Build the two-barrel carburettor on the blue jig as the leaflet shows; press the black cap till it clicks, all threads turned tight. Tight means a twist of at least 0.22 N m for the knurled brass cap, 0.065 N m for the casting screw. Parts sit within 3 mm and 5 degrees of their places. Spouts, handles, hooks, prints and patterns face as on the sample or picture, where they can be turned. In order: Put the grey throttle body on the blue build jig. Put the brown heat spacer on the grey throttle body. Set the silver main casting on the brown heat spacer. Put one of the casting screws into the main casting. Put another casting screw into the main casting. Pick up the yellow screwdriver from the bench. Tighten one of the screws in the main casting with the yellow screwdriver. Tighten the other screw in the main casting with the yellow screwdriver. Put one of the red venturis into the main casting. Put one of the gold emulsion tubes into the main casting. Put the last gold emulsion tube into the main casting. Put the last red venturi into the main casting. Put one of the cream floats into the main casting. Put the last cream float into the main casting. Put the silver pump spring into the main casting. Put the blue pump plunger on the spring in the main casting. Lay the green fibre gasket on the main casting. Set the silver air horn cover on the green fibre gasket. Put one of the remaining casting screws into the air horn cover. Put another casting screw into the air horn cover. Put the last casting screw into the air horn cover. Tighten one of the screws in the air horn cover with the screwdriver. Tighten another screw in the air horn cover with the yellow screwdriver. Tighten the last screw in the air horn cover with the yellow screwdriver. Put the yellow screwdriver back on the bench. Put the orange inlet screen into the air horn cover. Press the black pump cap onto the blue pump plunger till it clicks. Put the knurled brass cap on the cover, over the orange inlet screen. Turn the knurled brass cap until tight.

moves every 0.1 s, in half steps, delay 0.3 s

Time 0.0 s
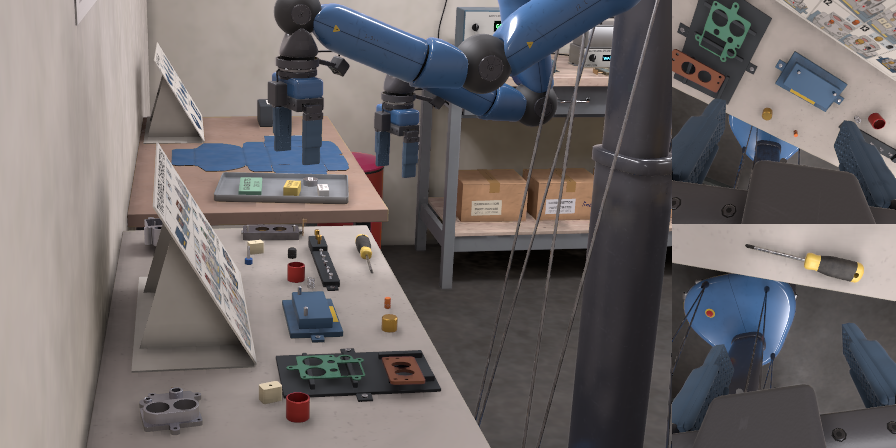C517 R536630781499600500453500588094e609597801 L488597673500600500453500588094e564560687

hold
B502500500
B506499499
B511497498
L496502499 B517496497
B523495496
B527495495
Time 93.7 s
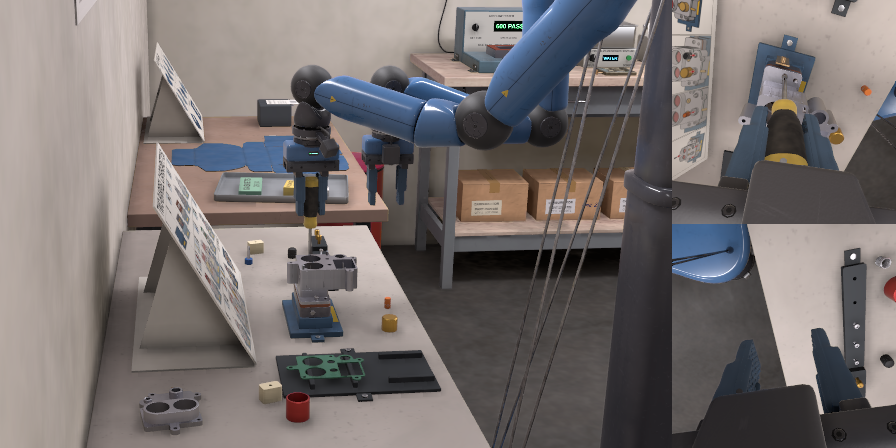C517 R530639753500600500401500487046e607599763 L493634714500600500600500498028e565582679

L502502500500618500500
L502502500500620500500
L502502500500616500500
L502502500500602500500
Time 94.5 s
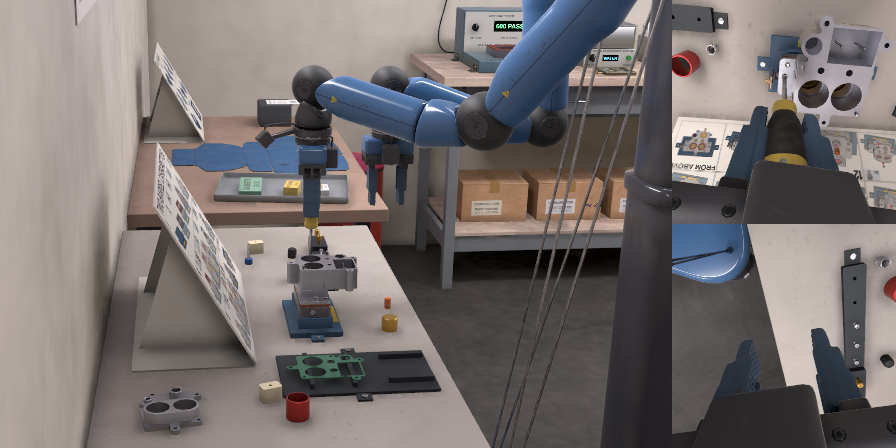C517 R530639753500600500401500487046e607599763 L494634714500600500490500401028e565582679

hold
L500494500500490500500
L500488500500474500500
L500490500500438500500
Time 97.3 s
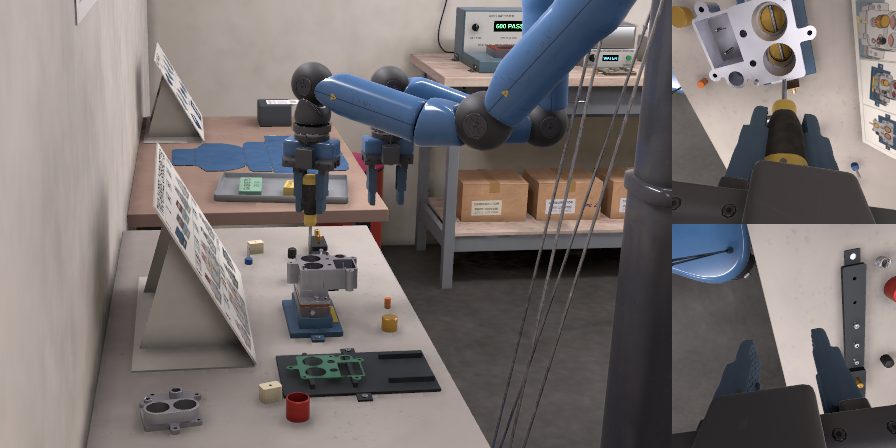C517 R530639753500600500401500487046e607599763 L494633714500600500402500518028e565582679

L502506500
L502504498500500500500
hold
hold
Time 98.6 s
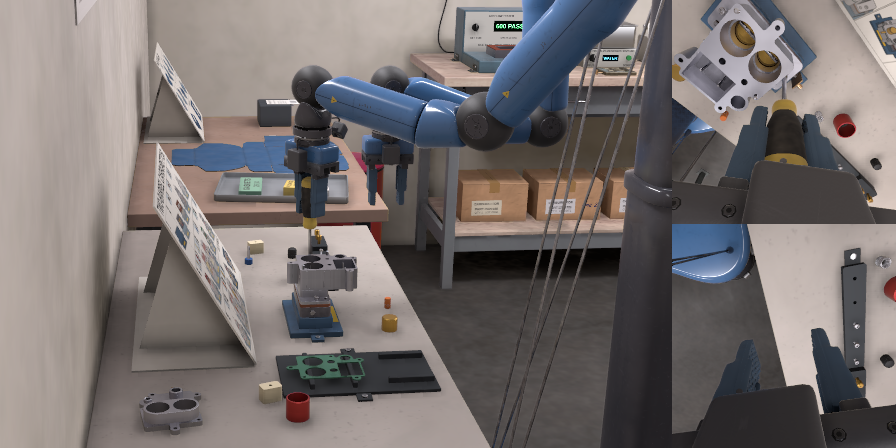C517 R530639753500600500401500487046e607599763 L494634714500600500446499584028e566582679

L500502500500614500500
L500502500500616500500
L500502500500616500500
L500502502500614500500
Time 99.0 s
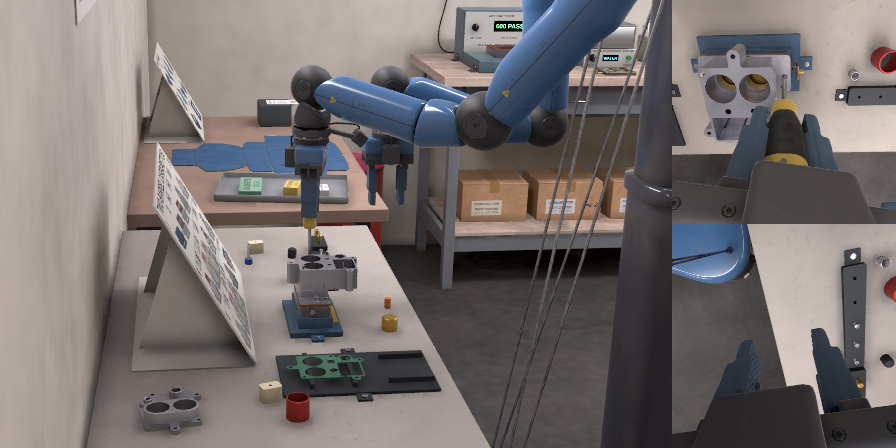C517 R530639753500600500401500487046e607599763 L493634714500600500529500596028e565582679

L500502502500614500500
L502502502500614500500
L502502500500614500500
L502502500500614500500
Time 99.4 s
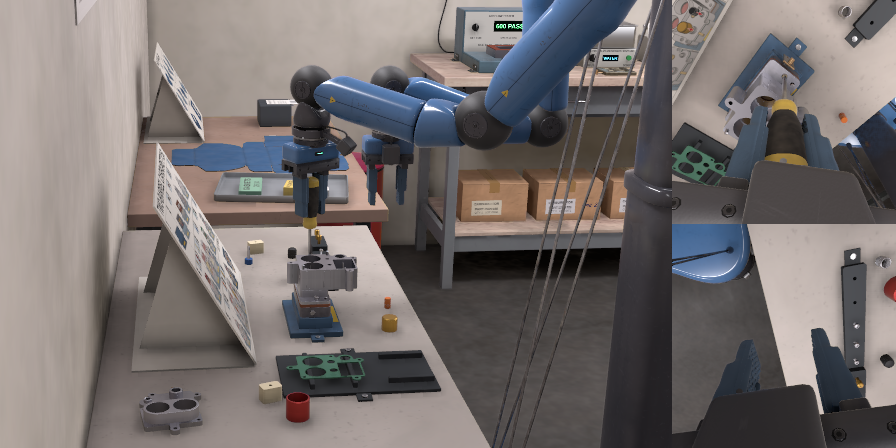C517 R530639753500600500401500487046e607599763 L493634714500600500591500541028e565582679

L502502500500614500500
L502502500500614500500
L502502500500614500500
L502502500500612500500
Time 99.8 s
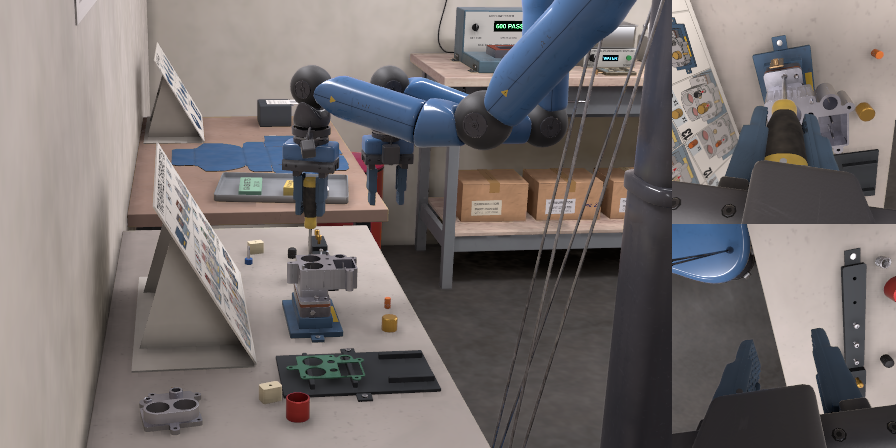C517 R530639753500600500401500487046e607599763 L494634714500600500590500457028e565582679

L502502500500604500500
L502502500500590500500
L500502500500568500500
L500502500500546500500
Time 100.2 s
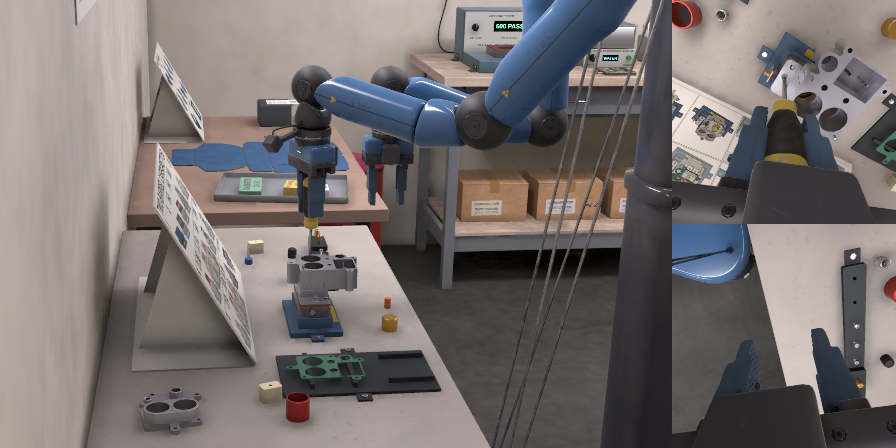C517 R530639753500600500401500487046e607599763 L494634714500600500529500404028e565582679

L500502500500524500500
hold
hold
L500494500500492500500
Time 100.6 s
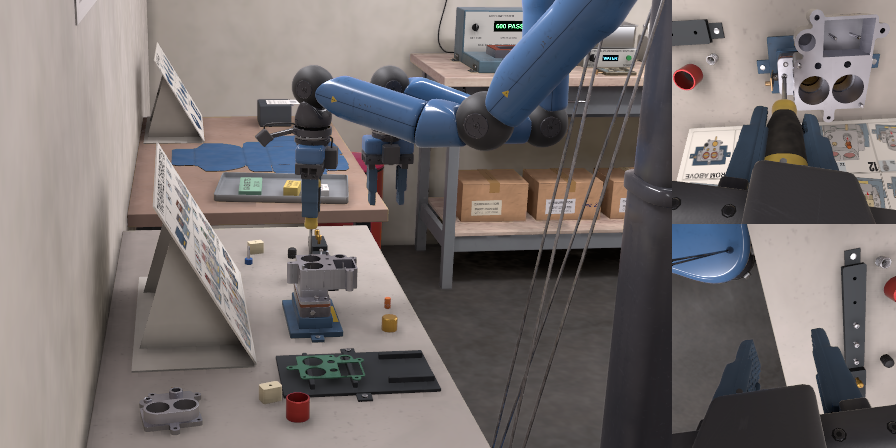C517 R530639753500600500401500487046e607599763 L494634714500600500484500401028e565582679

L500488500500476500500
L500490500500438500500
L500496500500402500500
L500500500502386500500
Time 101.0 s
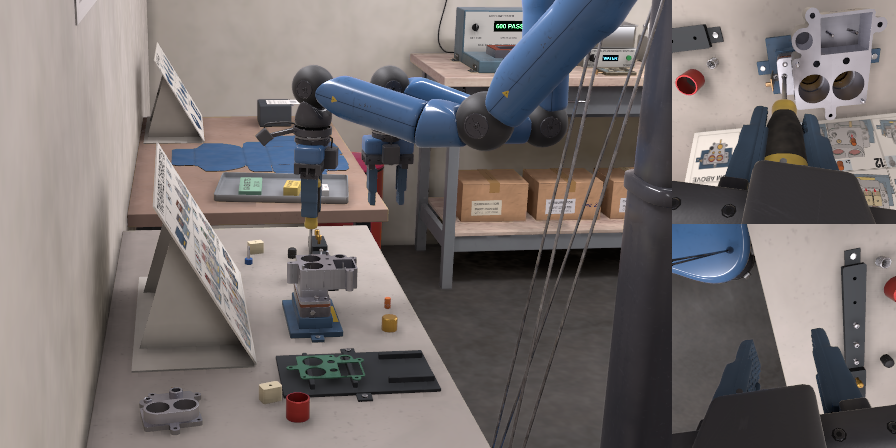C517 R530639753500600500401500487046e607599763 L494634714500600500485500401028e566582679

L500500500502384500500
L500498500500384500500
L498498500500384500500
L498500502500384500500
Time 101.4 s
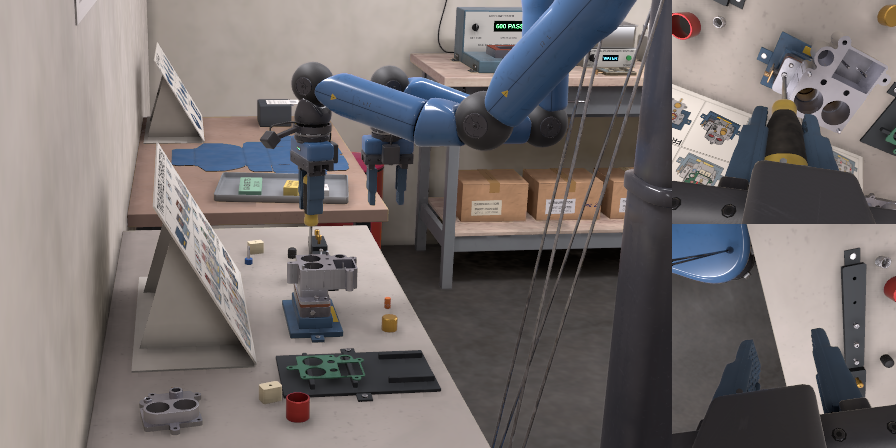C517 R530639753500600500401500487046e607599763 L494633714500600500548500412028e565582679

L500500500500384498500
L500498500500384500500
L500498498500384500500
L500500498500384500500
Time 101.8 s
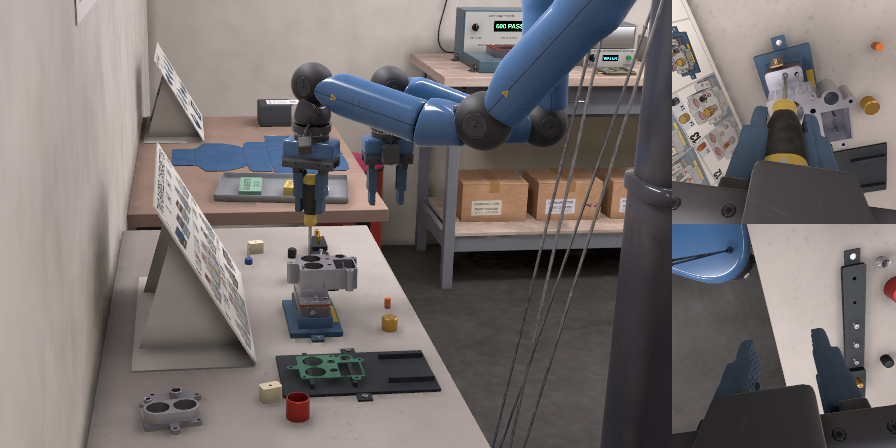C517 R530639753500600500401500487046e607599763 L493633714500600500600500492028e565582679

L500500498500384500500
L502498500500384500500
L502498500500384500500
L500500500500384500500
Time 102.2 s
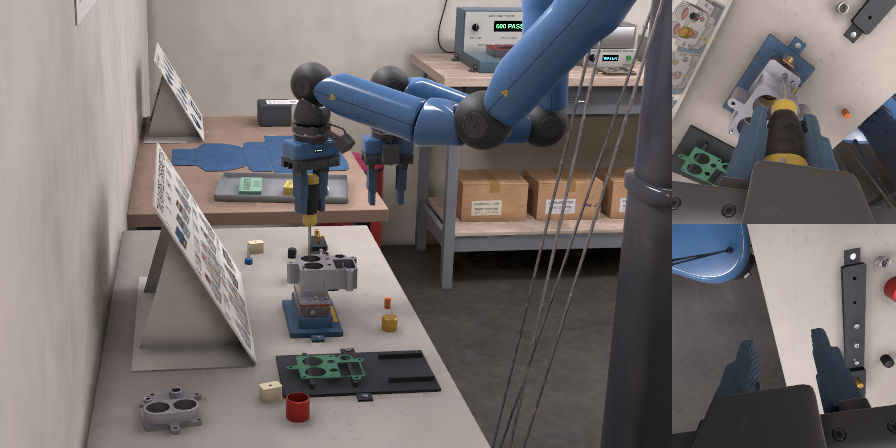C517 R530639753500600500401500487046e607599763 L493633714500600500569500572028e565582679

L500500498500382500500
L502498498500382500500
L502498500500384500500
L502500500500384500500
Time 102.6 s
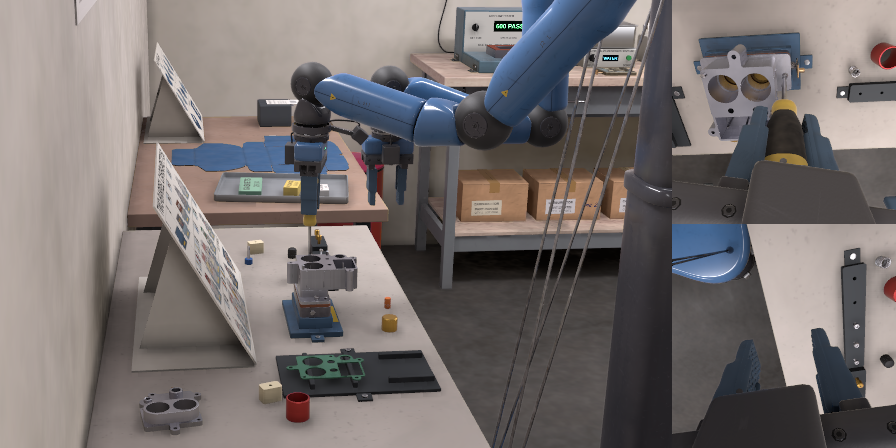C517 R530639753500600500401500487046e607599763 L493633714500600500489500599028e565582679

L502500500500388502500
L502500500500404502500
L500500500500428500500
L500502500500460500500
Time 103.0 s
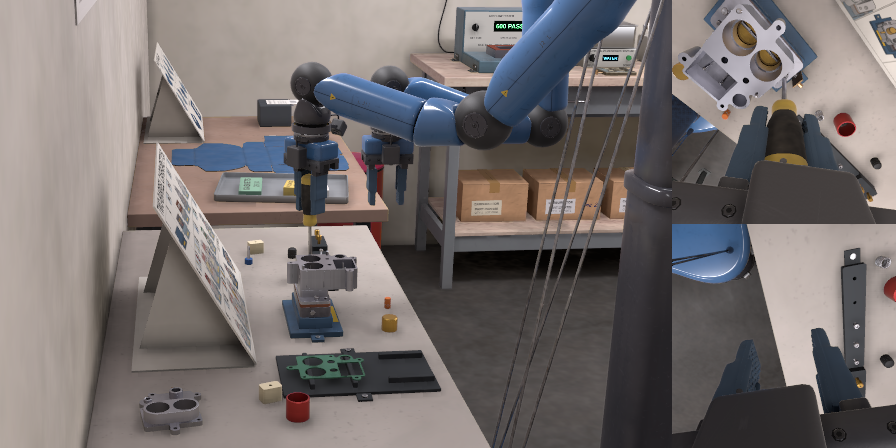C517 R530639753500600500401500487046e607599763 L494633713500600500416500554028e565582679

L500506500
L500508500
L500506500500500500500
hold
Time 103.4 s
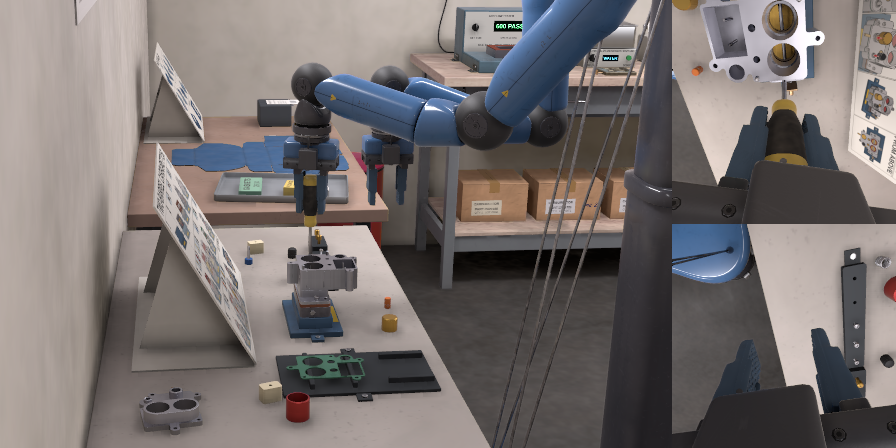C517 R530639753500600500401500487046e607599763 L494633713500600500401500512028e565582679

hold
L500502500500546500500
L500502500500592500500
L500502500500610500500
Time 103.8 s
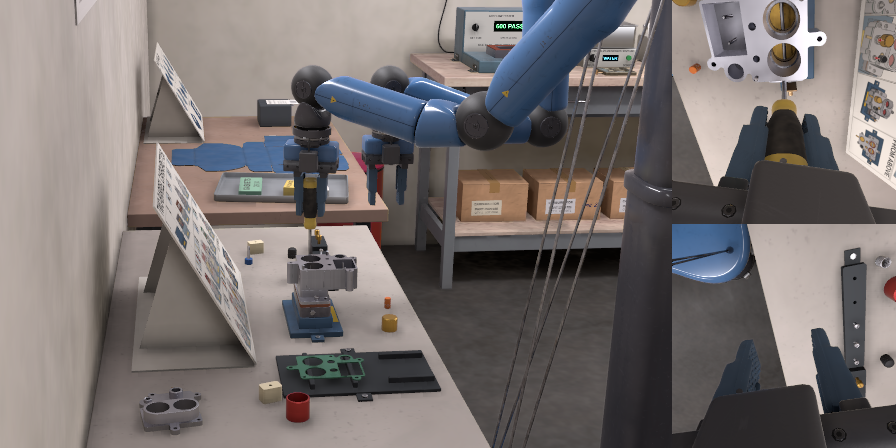C517 R530639753500600500401500487046e607599763 L494634714500600500401500512028e565582679

L500502500500612500500
L500502500500612500500
L500502500500612500500
L500502500498612500500
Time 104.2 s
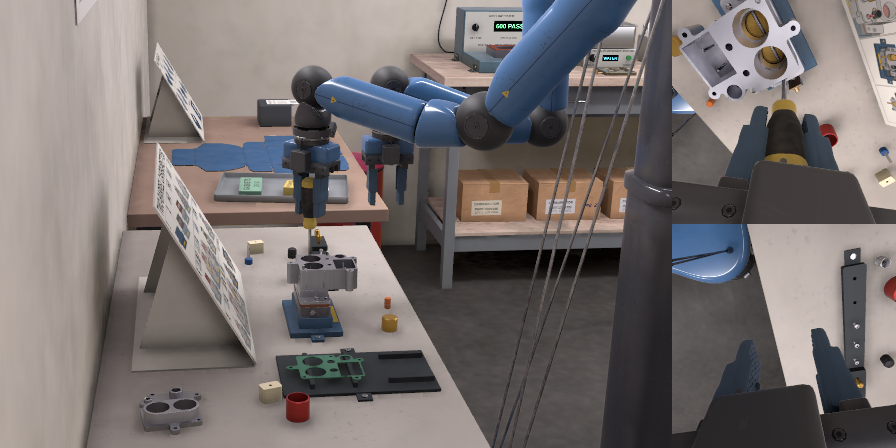C517 R530639753500600500401500487046e607599763 L494634714500600500428500569028e565582679

L500502500498612500500
L500502500500612500500
L500502500500612500500
L500502500500612500500
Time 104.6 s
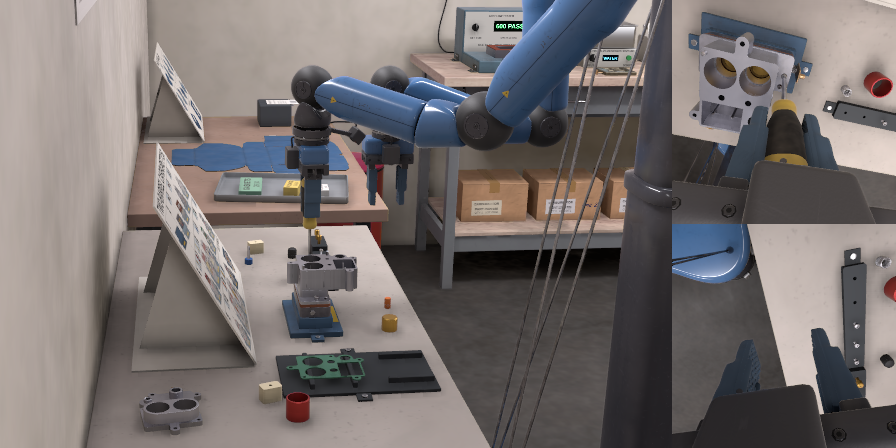C517 R530639753500600500401500487046e607599763 L494634714500600500502500600028e565582679

L500502500498612500500
L500502500498612500500
L500502500500612500500
L500502500500604500500
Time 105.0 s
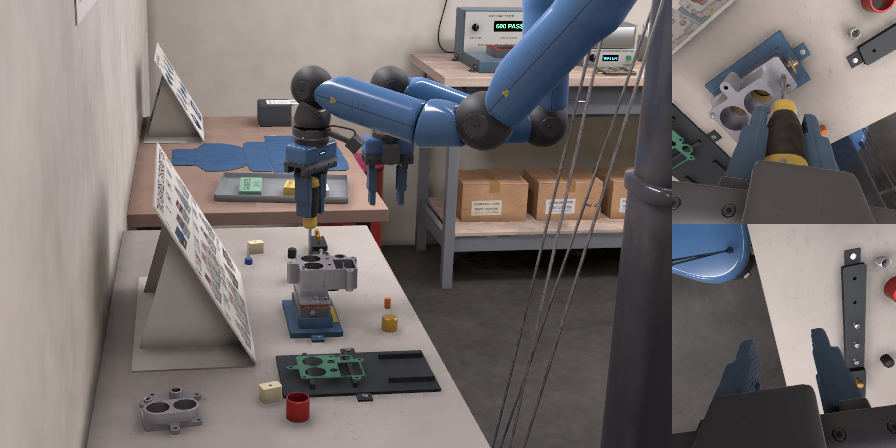C517 R530639753500600500401500487046e607599763 L494634714500600501575499566028e565582679

L500502500500592502500
L500502500500570502500
L500502500500548502500
L500502500500528502500
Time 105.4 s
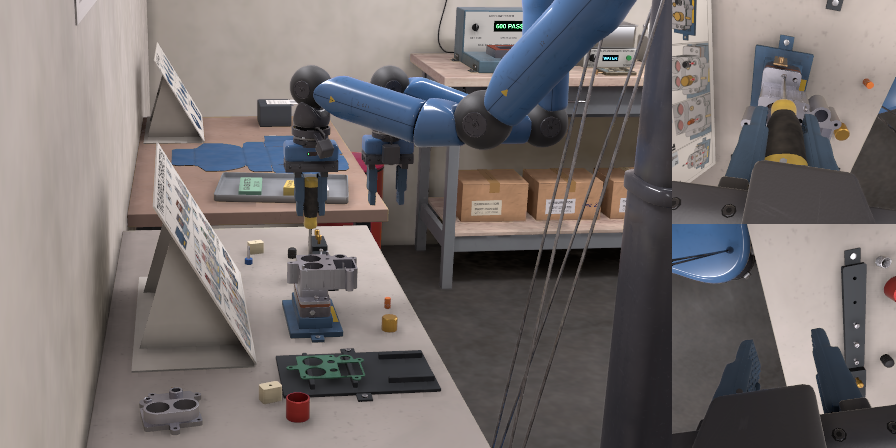C517 R530639753500600500401500487046e607599763 L494634714501600500600499495028e565582679

hold
hold
L498502500500532500500
L500502500500558500500
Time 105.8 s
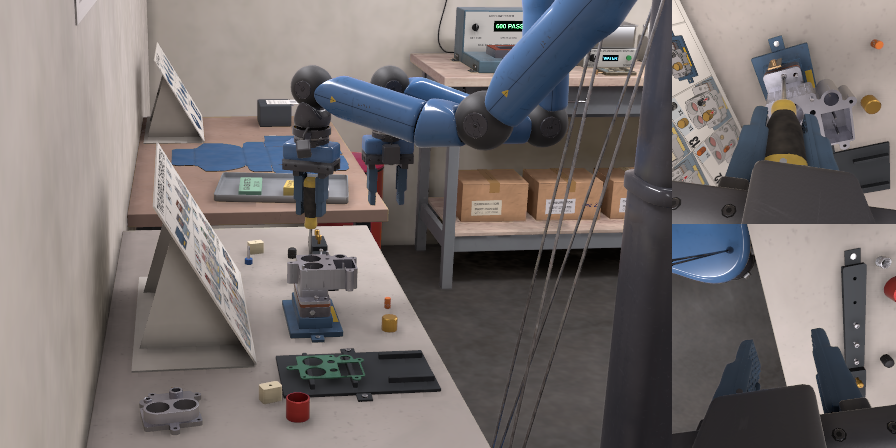C517 R530639753500600500401500487046e607599763 L494634714500600500594500466028e565582679

L500502500500554502500
L500502500500538502500
L498502500500522502500
hold
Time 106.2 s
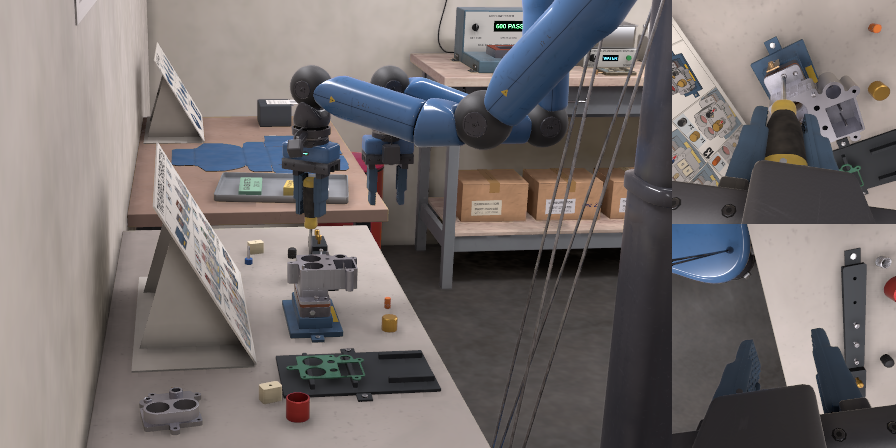C517 R530639753500600500401500487046e607599763 L494634714501600500583499444028e565582679

hold
L500500500500492502500
L502498500500482502500
L502498502500482502500
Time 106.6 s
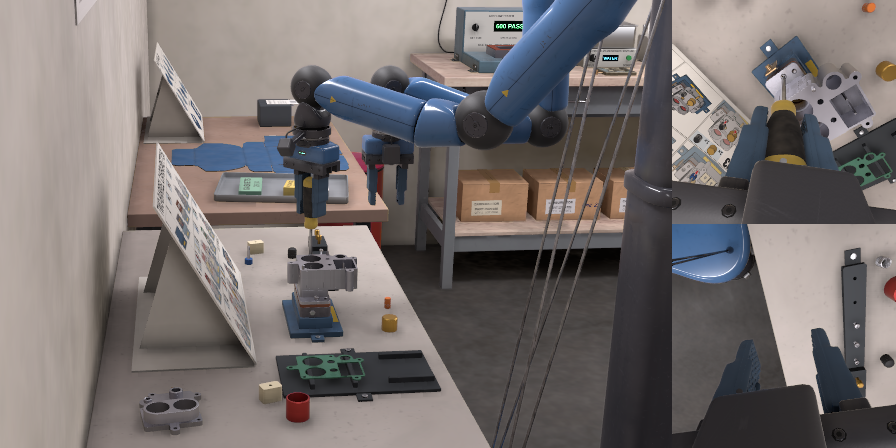C517 R530639753500600500401500487046e607599763 L494634714501600500576499435028e565582679

L502496502500488500500
L502494500500492500500
L500492500500494500500
L500490500500490500500
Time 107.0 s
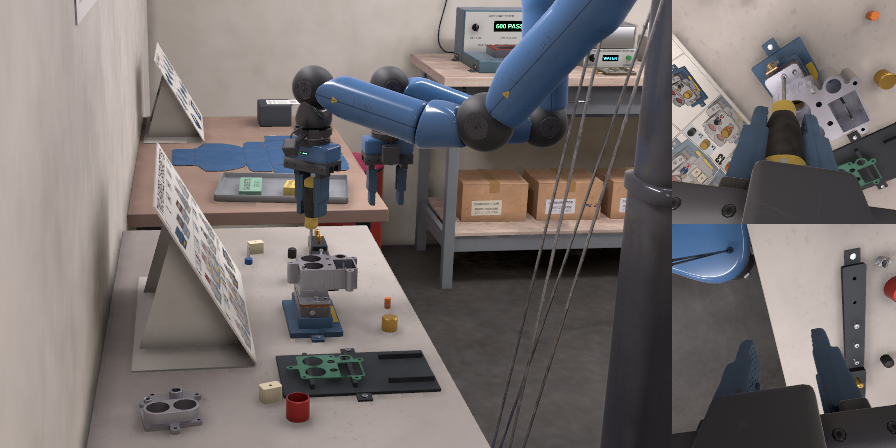C517 R530639753500600500401500487046e607599763 L494634714500600500583500444028e566582679

L500488500500486500500
L500490500500488500500
L500494500500492500500
hold
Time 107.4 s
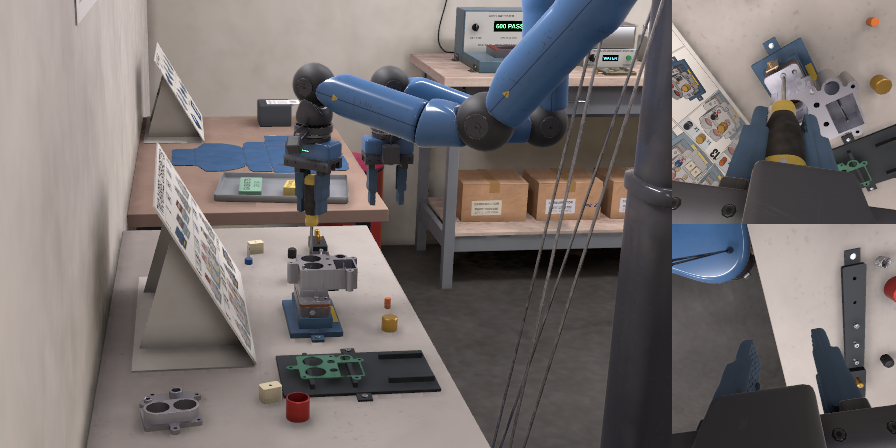C517 R530639753500600500401500487046e607599763 L494632714500600500587500450028e566582679

hold
L508486497502482506500
L514474495507460511500
L520462494509434513500
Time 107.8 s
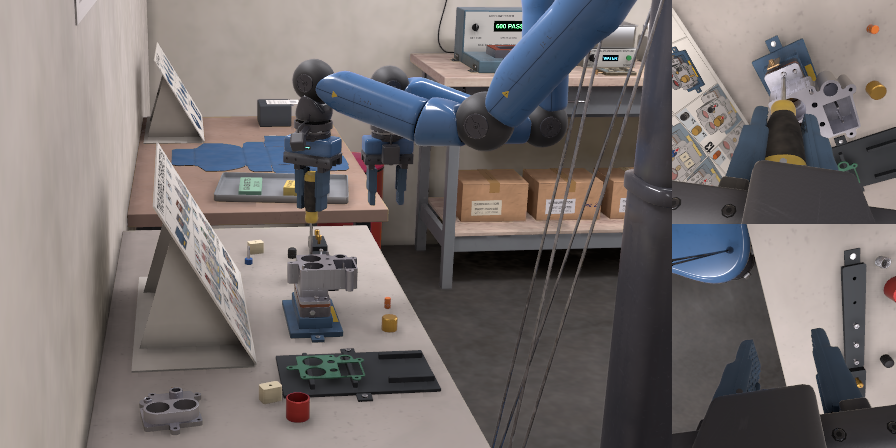C517 R530639753500600500401500487046e607599763 L494631714500600500589500454028e566582679

L524454494513414513500
L526454494517406511500
L528460494519402507500
L531474489520400502500
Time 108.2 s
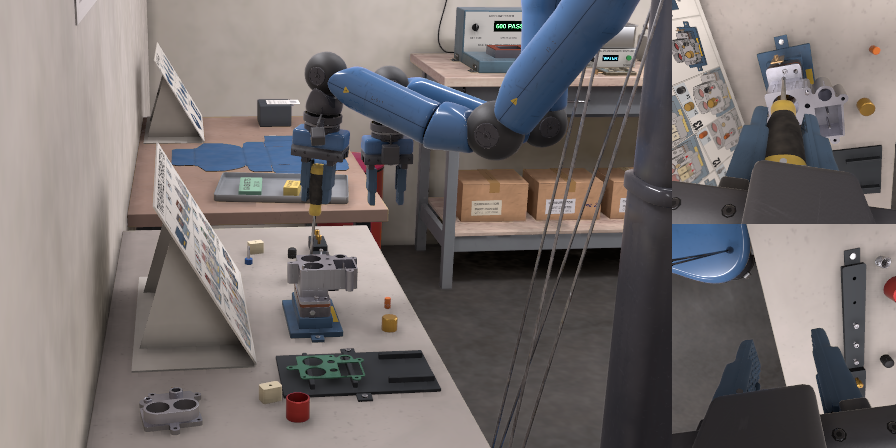C517 R530639753500600500401500487046e607599763 L497625713491599504599510491028e573587676

L535488483520400500500
L530496471522400498500
L521498464524398498500
L515500461524398496500
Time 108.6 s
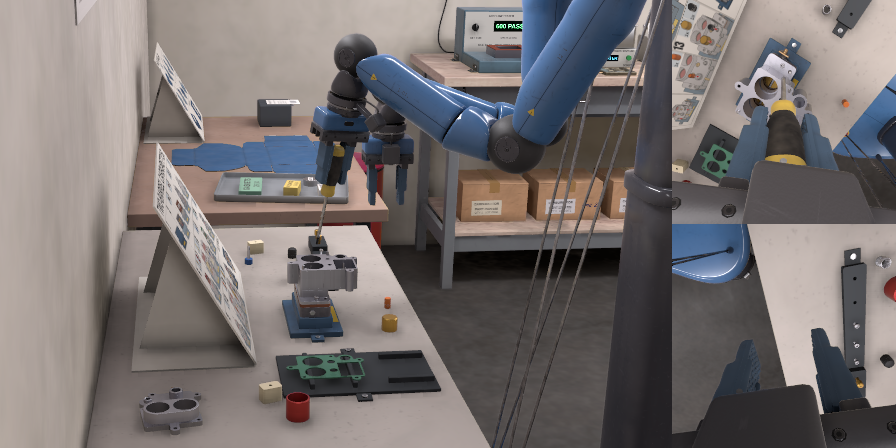C517 R530639753500600500401500487046e607599763 L504618711481598508578510562028e581592672

L511500461524398494500
L507500461523398492500
L505500461525398490500
L503500464523398490500
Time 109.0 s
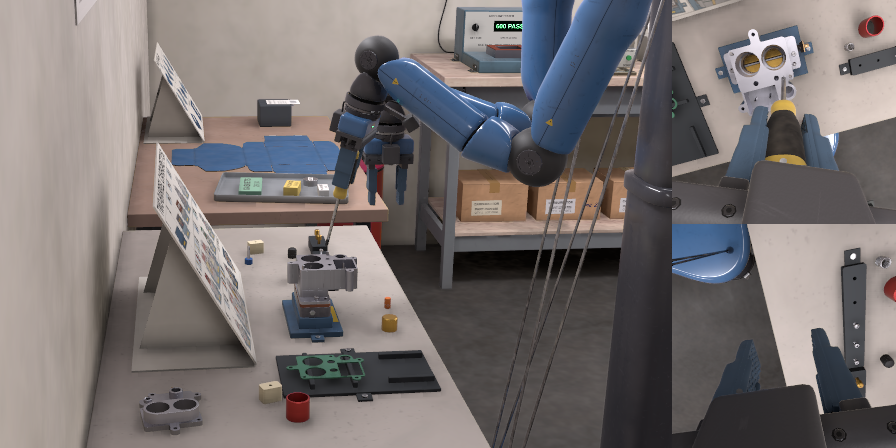C517 R530639753500600500401500487046e607599763 L509617703477597509512494599028e588595667

L503500464521398490500
L499500462521398488500
L495500462521398486500
L487498463519398486500
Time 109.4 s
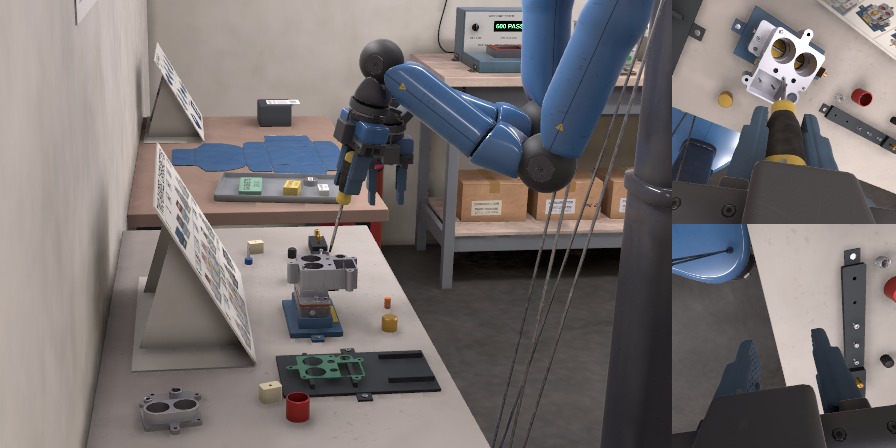C517 R530639753500600500401500487046e607599763 L509617695477597508439479576028e590596664

L481500467515398485500
L470510480513400485500
L461520493511402485500
L464532501507404483500
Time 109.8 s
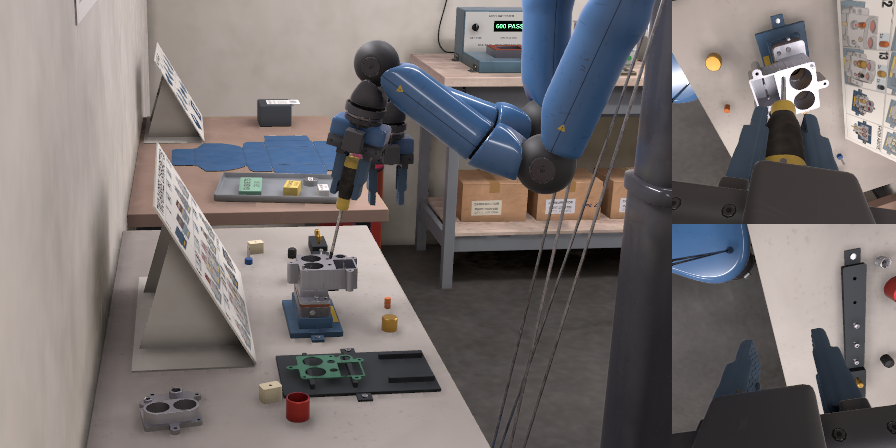C517 R530639753500600500401500487046e607599763 L508617687482598507402481508028e586595663

L472538504503412484500
L480534506501432486500
L488524505499452490500
L494514502499470492500
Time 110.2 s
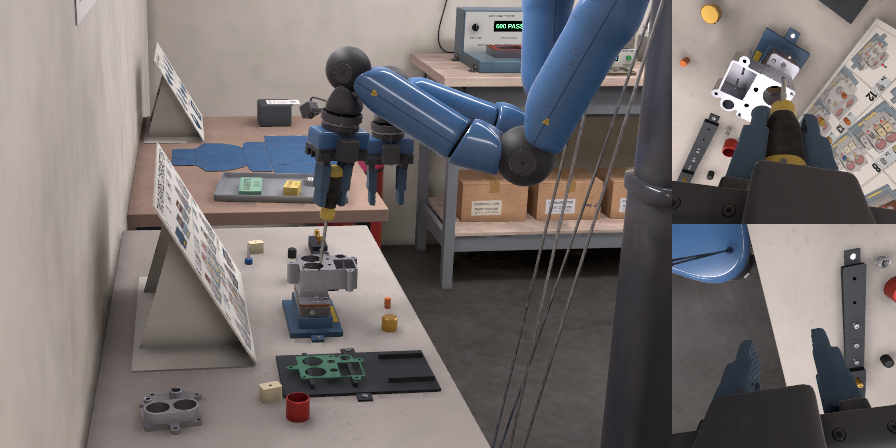C517 R530639753500600500401500487046e607599763 L501622685490599503417493445028e579592664

L496508502500484494500
L496504500498492496500
L498502500498494498500
hold
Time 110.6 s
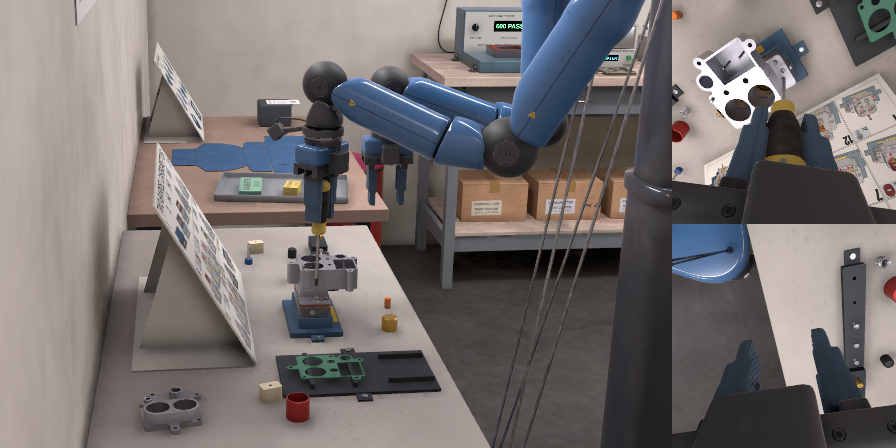C517 R530639753500600500401500487046e607599763 L498628686499600500445500416028e573589666

hold
L500512502
L500524502502500500500
L502522502
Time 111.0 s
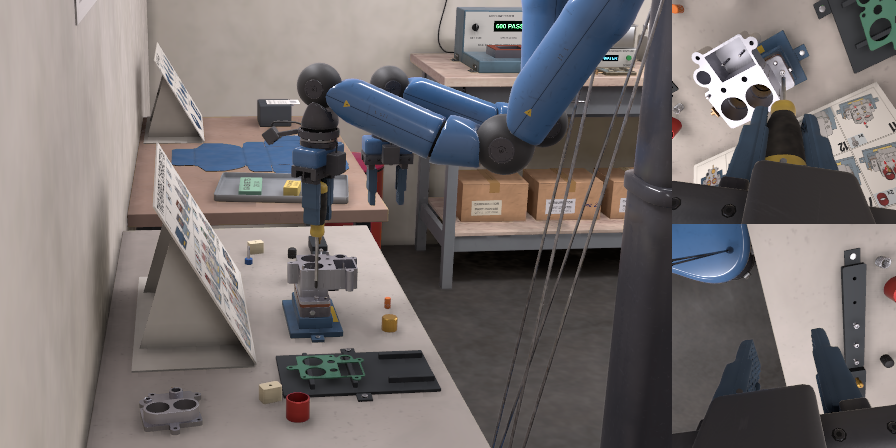C517 R530639753500600500401500487046e607599763 L497629686500600499448500414028e572589666

L502514500
hold
hold
hold
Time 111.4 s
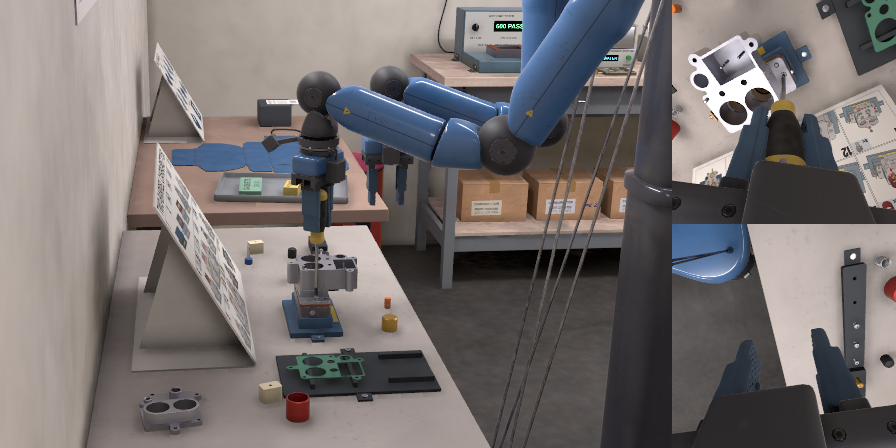C517 R530639753500600500401500487046e607599763 L497633686500600500448500414028e573589666

L498500500500546500500
L498502500500592500500
L498502502500608502500
L498502502500610502500
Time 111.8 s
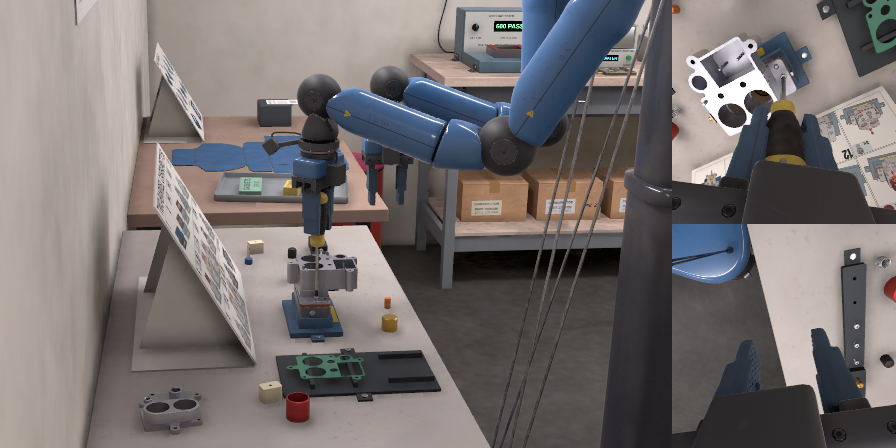C517 R530639753500600500401500487046e607599763 L497633686500600500444500417028e573589666

L498502502502610500500
L498502500502610500500
L498502502502610500500
L498502502500610500500
